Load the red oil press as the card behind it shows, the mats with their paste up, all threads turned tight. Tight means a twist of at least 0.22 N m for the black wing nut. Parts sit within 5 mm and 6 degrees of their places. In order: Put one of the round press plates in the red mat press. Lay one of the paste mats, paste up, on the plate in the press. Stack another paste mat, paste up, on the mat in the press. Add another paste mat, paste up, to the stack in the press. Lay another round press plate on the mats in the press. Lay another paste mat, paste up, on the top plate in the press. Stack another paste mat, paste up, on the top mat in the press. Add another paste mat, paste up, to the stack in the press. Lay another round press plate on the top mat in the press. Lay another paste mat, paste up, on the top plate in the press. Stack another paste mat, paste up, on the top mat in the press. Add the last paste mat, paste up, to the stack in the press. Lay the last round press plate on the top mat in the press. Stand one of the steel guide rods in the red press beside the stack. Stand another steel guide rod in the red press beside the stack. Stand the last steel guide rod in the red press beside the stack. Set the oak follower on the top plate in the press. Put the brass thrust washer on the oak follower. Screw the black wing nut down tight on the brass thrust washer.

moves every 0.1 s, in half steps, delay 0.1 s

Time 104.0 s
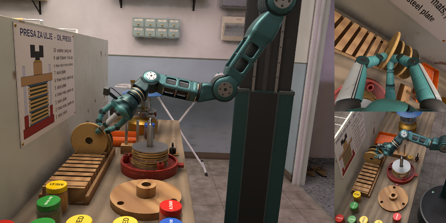C511 R446562489429570500499499600004t500483653i506504649m494503652e552528507

R510458487528490503500
R521468478537488504500
R530470473537488504500
R539472472537488504500
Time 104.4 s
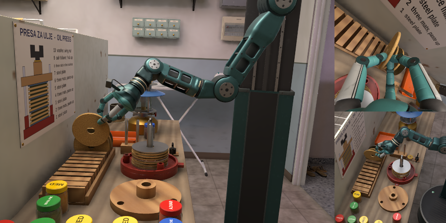C511 R449554486427568510491476597004t500483653i506504649m494503652e553528503

R546476474537488504500
R549476478537490504500
R550478483537490504500
R551480487537490504500
